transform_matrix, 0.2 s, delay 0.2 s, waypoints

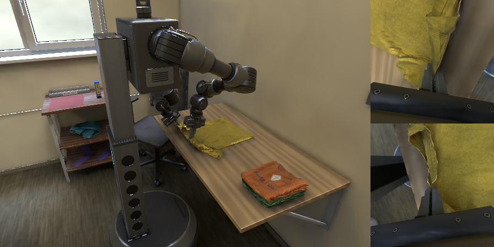R 256 -30 61, -17 8 -98, 98 5 -17, 2. L 258 152 25, 52 -8 -85, -85 -4 -52, 3. Base. Camera -239 -1057 723, 36 81 -45, 91 -41 -1
right matrix: -0.032 0.985 -0.170 0.256 0.995 0.047 0.084 -0.030 0.090 -0.166 -0.982 0.061; gripper: 0.002
left matrix: -0.003 -0.851 0.525 0.258 -0.996 -0.043 -0.076 0.152 0.087 -0.523 -0.848 0.025; gripper: 0.003
base: 0.000 0.000 0.000

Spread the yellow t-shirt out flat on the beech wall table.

right matrix: -0.034 0.999 -0.040 0.246 0.997 0.037 0.073 -0.032 0.074 -0.038 -0.997 0.057; gripper: 0.000
left matrix: -0.004 -0.853 0.522 0.258 -0.996 -0.045 -0.082 0.153 0.094 -0.520 -0.849 0.025; gripper: 0.000
